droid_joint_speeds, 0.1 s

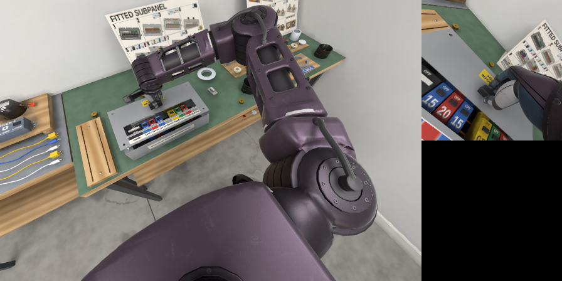R joints 97 28 -109 101 59 -64 78, 549 -36 961, -5 -2 -100, 99 11 -5, 8, tips 12 29 104, 18 49 105, 3 48 105, -11 47 103, -24 47 92. Torso joints 677. Base. Camera 108 -34 1379, 41 -23 -88, -50 -87 0

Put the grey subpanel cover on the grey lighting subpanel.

[-0.05, -0.07, -0.01, -0.13, 0.12, 0.01, -0.10, 1.00, 0.000, 0.000, 0.000, 0.000, 0.000, 0.000, 0.000, 0.000, 0.000, 0.000, 0.000, 0.000, 0.000, 0.000, 0.000, 0.000, 0.000, 0.000, 0.00]
